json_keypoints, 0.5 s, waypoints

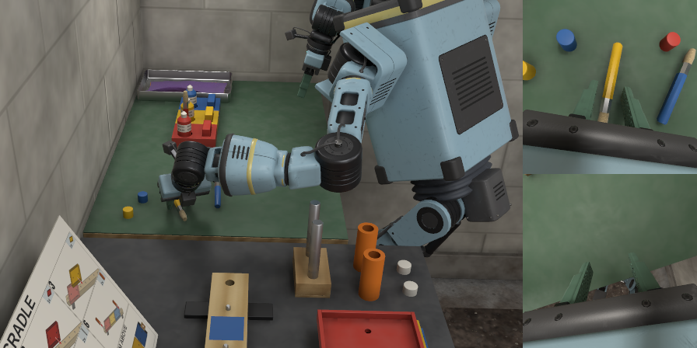R 300 141 141, 21 15 -97, 57 -82 0, 54. L 236 660 20, 51 -25 -82, -44 -90 0, 36. Base. Camera -816 1535 898, 58 -64 -50, -73 -68 3
{"right": {"points": [274.7, 123.0, 256.9, 278.8, 171.3, 141.0, 321.2, 110.2, 140.9]}, "left": {"points": [175.3, 689.6, 119.0, 223.9, 634.7, 20.0, 248.5, 684.6, 20.0]}, "base": [0.0, 0.0, 0.000]}

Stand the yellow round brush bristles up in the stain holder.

{"right": {"points": [273.9, 124.6, 256.9, 278.1, 171.6, 140.5, 320.5, 110.5, 141.0]}, "left": {"points": [175.3, 689.6, 112.8, 223.9, 634.7, 13.9, 248.5, 684.6, 13.9]}, "base": [0.4, 0.3, 0.000]}
